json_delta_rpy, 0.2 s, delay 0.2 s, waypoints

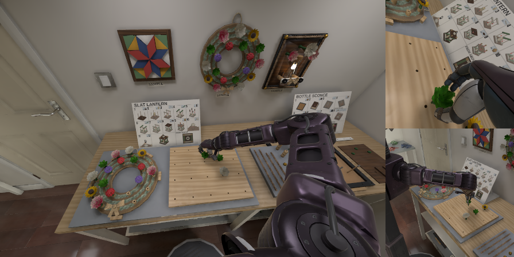R 470 -282 112, 1 0 -100, 94 34 1, 38, tips 13 14 104, 20 65 105, 5 65 105, -8 35 50, -18 34 45. Base. Head -26 44. Camera 125 -39 709, 65 -31 -70, -44 -90 0

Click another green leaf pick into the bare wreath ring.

{"arm": {"position": {"x": -0.4, "y": 41.0, "z": 56.1}, "rotation": {"roll": 0.2, "pitch": 0.4, "yaw": 0.0}, "grip": 0.30, "thumb": {"thumb_x": 0.0, "thumb_y": 7.0, "thumb_z": -1.0}, "index": {"index_x": -0.4, "index_y": -3.0, "index_z": -0.4}, "middle": {"middle_x": 0.0, "middle_y": -2.9, "middle_z": -1.3}, "ring": {"ring_x": -0.1, "ring_y": -0.7, "ring_z": 0.9}, "little": {"little_x": 0.2, "little_y": 0.0, "little_z": -0.1}}, "base": {"forward": -0.1, "left": -0.7, "turn_left": 0.0}, "head": {"pan": 0.7, "tilt": -0.1}}
